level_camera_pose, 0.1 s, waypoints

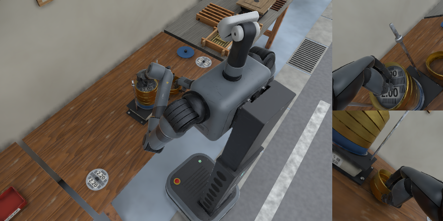R 85 1224 1041, -26 93 26, -70 -37 61, 13, tips 17 31 123, 25 60 125, 6 61 124, -14 62 121. L -105 1058 939, 1 100 0, 66 0 -75, 12, tips 16 -33 124, 25 -60 124, 6 -63 125, -13 -56 121. Base. Camera 1274, 0 82 58, 100 0 0
R521806510474593526430463561013t500500500i500500500m500500500r500500500 L474765485501600500566500425012t500500500i500500500m500500500r500500500 B500500500

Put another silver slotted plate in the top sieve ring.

R521806510474593525429463561008t499502500i499495500m500496500r500497500 L474764485501600500566500425013t500501500i500499500r500498500
